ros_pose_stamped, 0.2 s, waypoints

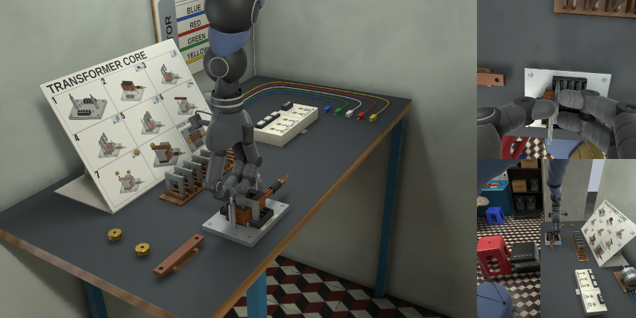R 532 -514 885, 1 2 -100, -84 -55 -2, 1, tips 0 -13 159, 15 11 160, -15 11 161. Camera 833 262 1390, -34 -82 -46, -92 40 -5
pose: {position: {x: 0.5325, y: -0.5144, z: 0.8855}, orientation: {x: -0.879, y: 0.476, z: 0.000, w: 0.012}}
gripper: {position: 0.0014}
thumb: {thumb_x: 0.0000, thumb_y: -0.0129, thumb_z: 0.1592}
index: {index_x: 0.0152, index_y: 0.0111, index_z: 0.1603}
middle: {middle_x: -0.0152, middle_y: 0.0110, middle_z: 0.1606}

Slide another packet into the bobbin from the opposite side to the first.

pose: {position: {x: 0.5325, y: -0.5145, z: 0.8854}, orientation: {x: -0.879, y: 0.476, z: 0.000, w: 0.012}}
gripper: {position: 0.0066}
thumb: {thumb_x: 0.0000, thumb_y: -0.0148, thumb_z: 0.1593}
index: {index_x: 0.0152, index_y: 0.0141, index_z: 0.1604}
middle: {middle_x: -0.0152, middle_y: 0.0140, middle_z: 0.1607}
